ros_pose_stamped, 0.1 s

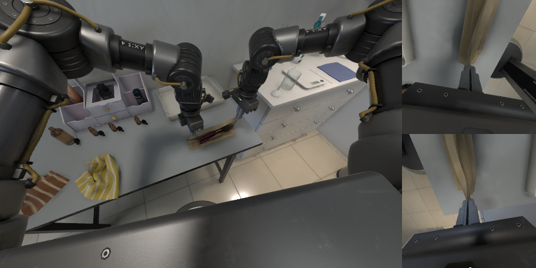R 498 -263 102, 0 0 -100, 97 24 0, 2. L 446 -41 105, 0 0 -100, -97 -24 0, 2. Base. Head -11 55. Camera 121 -14 561, 56 -11 -82, -19 -98 0
right_pose: {position: {x: 0.4982, y: -0.2633, z: 0.1024}, orientation: {x: 0.616, y: 0.788, z: 0.001, w: 0.001}}
right_gripper: {position: 0.0019}
left_pose: {position: {x: 0.4455, y: -0.0406, z: 0.1047}, orientation: {x: 0.788, y: -0.616, z: -0.002, w: 0.001}}
left_gripper: {position: 0.0019}
base: {forward: 0.0000, left: 0.0000, turn_left: 0.000}
head: {pan: -0.189, tilt: 0.967}

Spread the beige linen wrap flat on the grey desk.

right_pose: {position: {x: 0.5143, y: -0.2585, z: 0.1106}, orientation: {x: 0.616, y: 0.788, z: 0.001, w: 0.001}}
right_gripper: {position: 0.0000}
left_pose: {position: {x: 0.4611, y: -0.0365, z: 0.1110}, orientation: {x: 0.788, y: -0.616, z: -0.002, w: 0.000}}
left_gripper: {position: 0.0007}
base: {forward: 0.0002, left: 0.0000, turn_left: 0.000}
